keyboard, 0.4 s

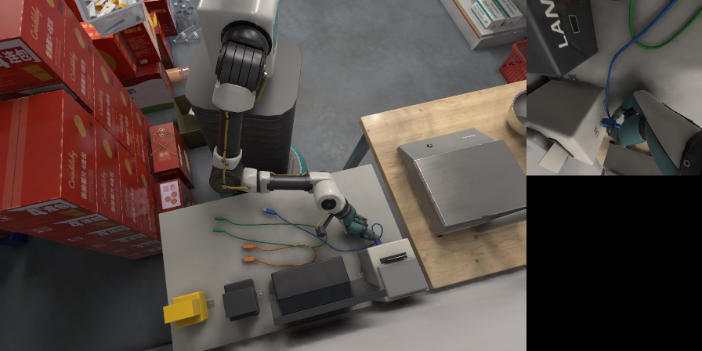R 327 946 160, 89 5 -45, -6 100 -1, 0, tips 15 38 124, 15 61 126, 7 45 62, -10 43 56, -22 42 51. Base. Camera 1844, -2 93 37, 100 3 0

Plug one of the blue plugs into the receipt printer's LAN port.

> d1 r1 s7
